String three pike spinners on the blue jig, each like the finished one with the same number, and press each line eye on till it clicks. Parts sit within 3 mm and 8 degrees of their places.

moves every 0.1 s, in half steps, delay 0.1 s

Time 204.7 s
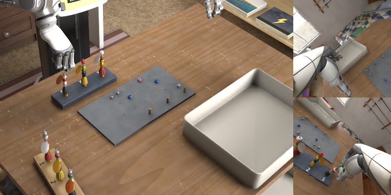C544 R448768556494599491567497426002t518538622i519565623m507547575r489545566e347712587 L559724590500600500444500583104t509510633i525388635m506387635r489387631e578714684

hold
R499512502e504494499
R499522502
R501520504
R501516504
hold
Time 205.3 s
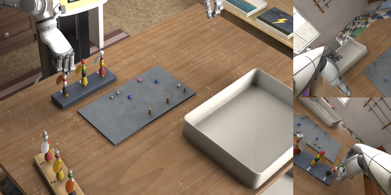C544 R448771556494599491567497426002t518538622i519565623m507547575r489545566e348712587 L559724590500600500444500583104t509510633i525388635m506387635r489387631e578714684

R499504502
hold
hold
Rt500501500m500500499
Ri500499500
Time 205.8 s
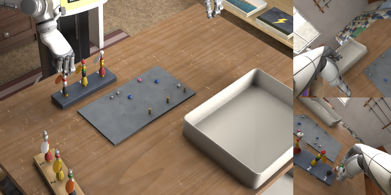C544 R448772556494599491567497426002t518538622i519565623m507547575r489545566e348712587 L559724590500600500444500583104t509510633i525388635m506387635r489387631e578714684

Rt500499500i500501500m500500501
Rm500500501
Rt500499500i500501500
Rt500499500i500501500
Rt500497500i500503500
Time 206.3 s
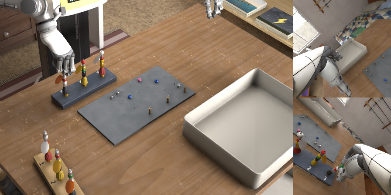C544 R448772556494599491567497426004t517537622i518566623m507547575r489545566e348712587 L559724590500600500444500583104t509510633i525388635m506387635r489387631e578714684

Rt499496500i499504500
Rt499496500m500500502r500499502
Rt499497500m500500504r500499504
R499498502r500499504
R499492502m500500503r500500503
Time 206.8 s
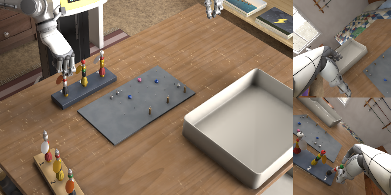C544 R448772556494599491567497426010t517532622i518570624m507547577r489544568e348712587 L559724590500600500444500583104t509510633i525388635m506387635r489387631e578714684

R503482503t500499500
R515470505
R533462507501498498500
R564464511503496497500
R590474514506496496500
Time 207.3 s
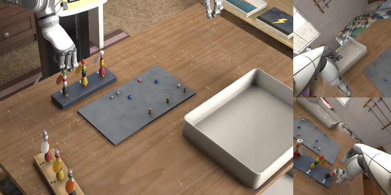C544 R453765556495600492568497426012t516531622i518570624m507546580r489544571e354710584 L559724590500600500444500583104t509510633i525388635m506387635r489387631e578714684

R604490516506496494500e594480460
R606508517506496494500
R600530517505494491500
R592554516506494489500
R574576512508496490500
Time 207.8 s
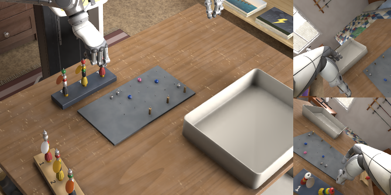C544 R481767560501600498571498429012t516531622i518570624m507546580r489544571e377710574 L559724590500600500444500583104t509510633i525388635m506387635r489387631e578714684

R554590508507496492500
R533594507504496493500e537540479
R518588504502496494500e524534485
R507572504501498496500
R501548503
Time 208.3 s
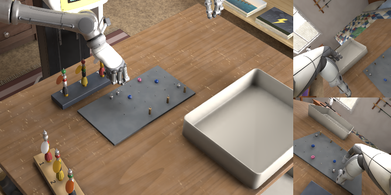C544 R493789562506600503573498432012t516531622i518570624m507546580r489544571e387719568 L559724590500600500444500583104t509510633i525388635m506387635r489387631e578714684

R497526501
hold
R499504504
hold
hold
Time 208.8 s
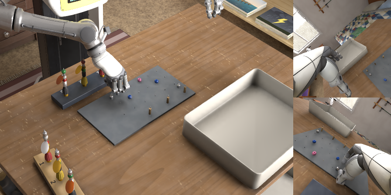C544 R492794562506600503573498432012t516531622i518570624m507546580r489544571e387721568 L559724590500600500444500583104t509510633i525388635m506387635r489387631e578714684

R499500502
R499502502
R501508503
R503518505
R503528505
R501532504
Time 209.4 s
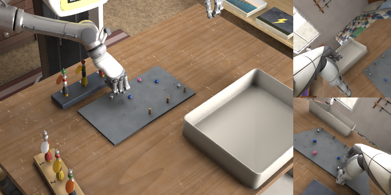C544 R493796562506600504573498432012t516531622i518570624m507546580r489544571e388722567 L559724590500600500444500583104t509510633i525388635m506387635r489387631e578714684

R499524504
R499514502
hold
R499502502
hold
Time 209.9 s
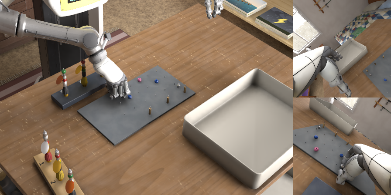C544 R493801562506600504573498432012t516531622i518570624m507546580r489544571e389724567 L559724590500600500444500583104t509510633i525388635m506387635r489387631e578714684

hold
Rt500503500i500497500
Rt501505500i501495500
hold
Rt501505500i501495500
Rt501505500i500495500
Ri500495500
Rt500501500i500499500
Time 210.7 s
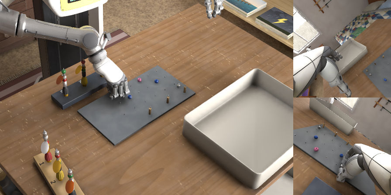C544 R493801562506600504573498432002t517537622i519564624m507546580r489544571e389724567 L559724590500600500444500583104t509510633i525388635m506387635r489387631e578714684

Rt500502499i501497498m500501499r500500499
R499498502m500500497r500500497
R499488504t500504499i500496499
R499468504i500497499m500500497r500500497
R499446502m500500497r500501498
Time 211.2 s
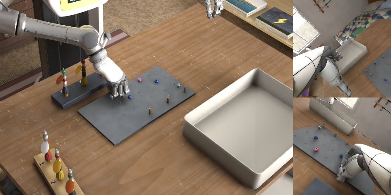C544 R493799563506600504573498432000t518538622i519563624m507547577r489544568e388723567 L559724590500600500444500583104t509510633i525388635m506387635r489387631e578714684

R499422502r500501498
R499404504e488452517
R492398512500502500500e485448520
R483398524500506500500
R471410543500508500500
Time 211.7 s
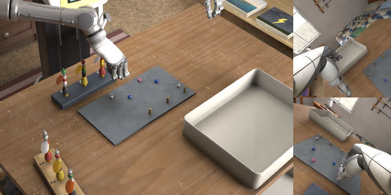C544 R492778563507600503573497431000t518538622i519563624m507547574r489545566e385713571 L559724590500600500444500583104t509510633i525388635m506387635r489387631e578714684

R456428561500508500500
R449454569500508500500
R451484570502506501500
R462508555501504503500e479484512
R476524532
